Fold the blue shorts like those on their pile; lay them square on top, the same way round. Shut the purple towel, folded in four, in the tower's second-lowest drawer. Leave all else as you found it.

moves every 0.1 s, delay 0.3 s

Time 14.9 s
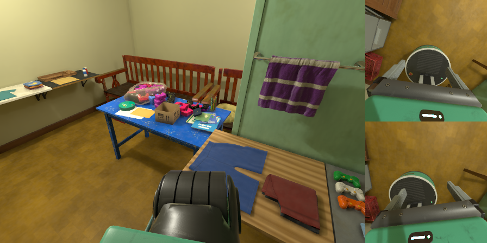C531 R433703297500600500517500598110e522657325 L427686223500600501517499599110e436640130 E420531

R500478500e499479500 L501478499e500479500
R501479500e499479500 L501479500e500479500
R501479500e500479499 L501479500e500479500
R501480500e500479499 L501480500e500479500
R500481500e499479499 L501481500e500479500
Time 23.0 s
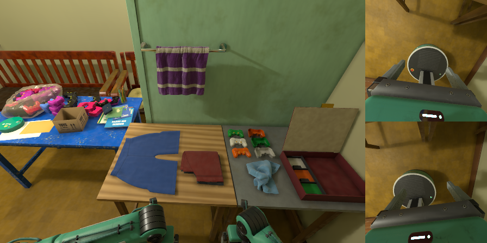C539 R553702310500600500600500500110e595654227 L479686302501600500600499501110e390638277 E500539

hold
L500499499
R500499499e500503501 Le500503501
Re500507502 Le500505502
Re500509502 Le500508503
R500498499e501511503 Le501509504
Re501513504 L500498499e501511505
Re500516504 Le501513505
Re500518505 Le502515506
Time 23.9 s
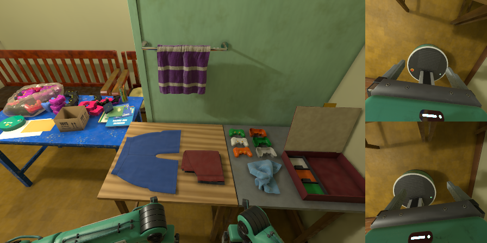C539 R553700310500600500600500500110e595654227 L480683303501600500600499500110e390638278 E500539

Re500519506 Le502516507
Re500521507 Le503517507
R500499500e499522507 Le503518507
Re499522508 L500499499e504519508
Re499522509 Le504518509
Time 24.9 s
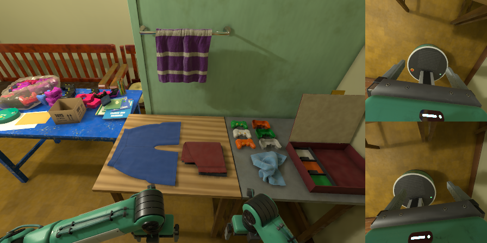C539 R553680310500600500600500500110e596654232 L480664302501600500600499500110e392635284 E500539

Re535503529 L501500500e505516512
Re528503526 Le502510516
Re522502523 Le500504517
Re518501519 Le499501515
Re513501515 Le499501512
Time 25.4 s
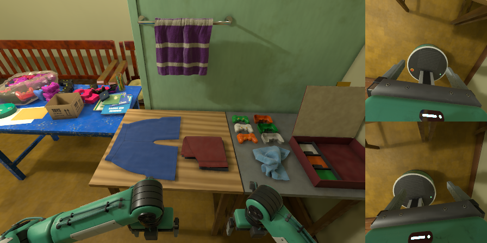C539 R553669310500600500600500500110e609648243 L480652302501600500600499500110e394633289 E500539

Re510501512 Le499501509
R499500499
Re504500506 Le499500504
L500500499
hold
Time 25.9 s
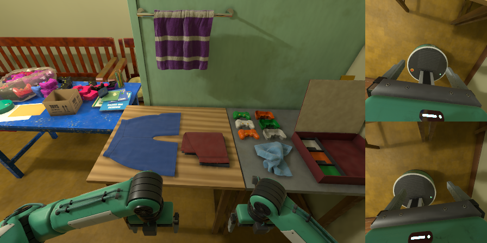C539 R553661309500600500600500500110e618642252 L480645302501600500600499500110e394627297 E500539

hold
hold
R497499498500497500500e503498505 L497500499500503500500e494494503
R494498496500493500495e506494510 L494500500500506500495e488487505
R493496496500491500500e510490514 L492500501500508500500e484481508
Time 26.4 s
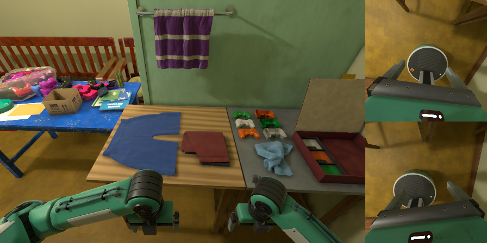C539 R553661309500600500600500500110e619641253 L480644302500600500600500500110e394627297 E500539

R492496495500491500497e511487516 L491499501500510500497e482476509
R491496495500490500500e511486519 L490499501500511500500e481473510
R490496494500489500496e510485520 L490499501500511499496e481472509
R489495494500487500500e509486521 L489500501500512499500e481472507
R489494494500487500496e507486521 L488500501500513500496e482473506
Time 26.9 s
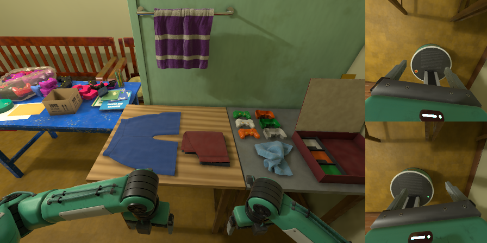C539 R550660308500600500599500513102e622637258 L476644303500600500599500487102e389620300 E500539

R488494493499486501500e505486521 L488500501500514500500e484479502
R488495493499485501496e504486522 L488499502500514500495
R487495492500485500500e502486523 L486499502500515500500
R486494492500485500495e500487524 L486500502500516500496
R485493492500484500500e498487525 L485500501500516500500
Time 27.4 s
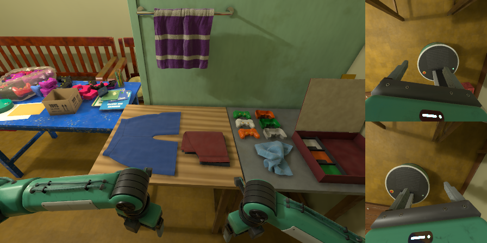C539 R544657305500600500593500536090e627630269 L470645304501600500593499464089e379606303 E500539

R486493492500483501495e497487525 L485500501500516500495
R486493492500483501500e496487524 L485500502500517500500
R486494492500483500495e494487526 L486500502500517500495
R485494492499483500500e492485527 L485499502501517500500
R485494492499483500496e491485527 L485500501501517500495
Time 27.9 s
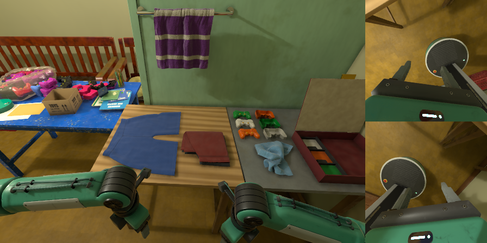C539 R538654301500600500579500562080e626623281 L463645305501600500579499439080e371600300 E500539

R485493492500483500500e490485526 L485500501500517500500
R486493492500483501495e489485525 L485500502500517501496
R487493492500483501500e488488521 L486499502500516501500
R487494492500484500496e487490521 L487500502500516500496
R487494492500485500500e485492519 L487500502500515500500
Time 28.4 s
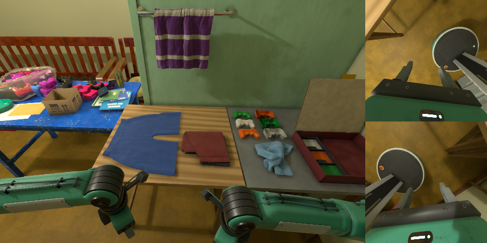C539 R530651297500600500556500583066e622616295 L455645306501600500556499417066e364595294 E500539

R487495492499485500496e486490519 L487500501500515500496
R488495493499486500500e486492516 L488499501500514500500
R489495494500486500497e487494514 L488499501500513500497
R490495493500487501500e487490515 L489500501500512500500
R490495494500488501497e488484518 L490500501500512500497
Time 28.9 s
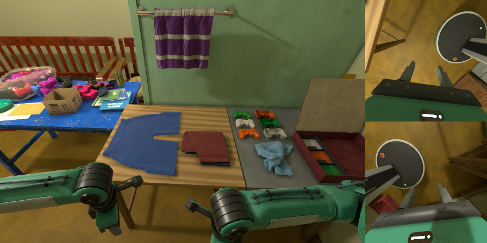C539 R523648293500600500528500596058e613609308 L448645308500600500529500404058e357588288 E500539

R491495495500489500500e488487515 L491499501501511500500
R492496495500490500500e489493510 L492499501501510500500
R493496495500491500500 L493499500500509500500
R495497496500493500500 L494500500500507501500
R497498497500496500500 L496499500500504501500
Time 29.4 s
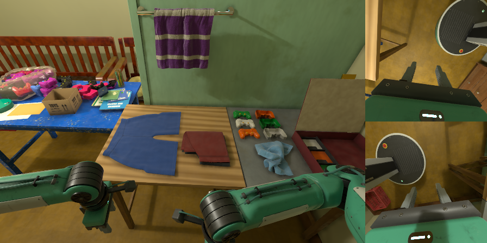C539 R518646291500600500508500600052e608605314 L443645309501600500510500400052e353586284 E500539

R499499498500498500497 L499499499500502500497
R501499499500500500497 L501499499
R501500499
R501500499
hold
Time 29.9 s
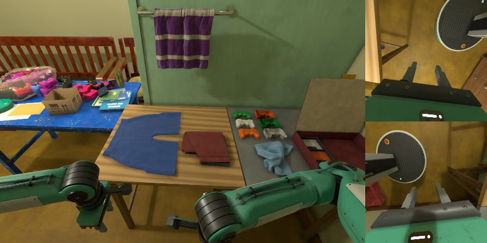C539 R516645289500600500499500600049e604604317 L440646309500600500501500400049e352584282 E500539

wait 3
R501499498 L502498498
hold
hold
R501499499
hold
hold
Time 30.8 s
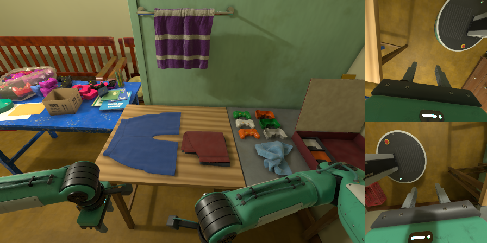C539 R516645289500600500500500600049e604604317 L441645309500600500501500400049e352584282 E500539

B505502499
B513506498
B524511498
B533516498
B542519497
B549522496
B555525495
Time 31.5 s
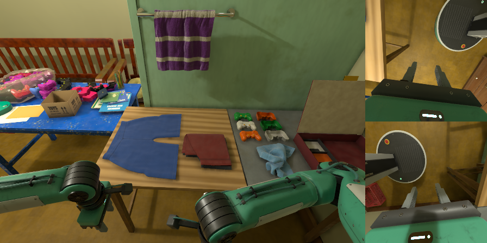C539 R516645290500600500500500600049e604604318 L441645309500600500501500400049e351584283 E500539

R501500499 B559527495
B562528495
B563529495
B562529495
B560528495
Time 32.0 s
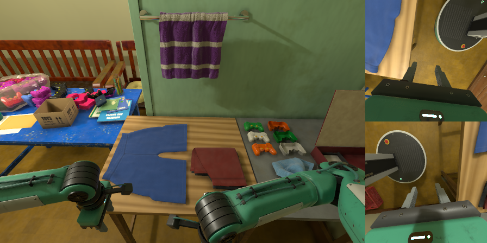C539 R516645290500600500500500600049e605604314 L441645309500600500501500400049e353584279 E500539

B557526495
B551523495
B544520496
B536517497
B528513498
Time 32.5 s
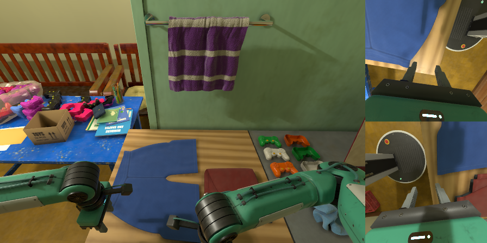C539 R516645289501600499500501600049e605604316 L441645308501600500501500400049e352584281 E500539

B518508499
B508504500
hold
hold
hold
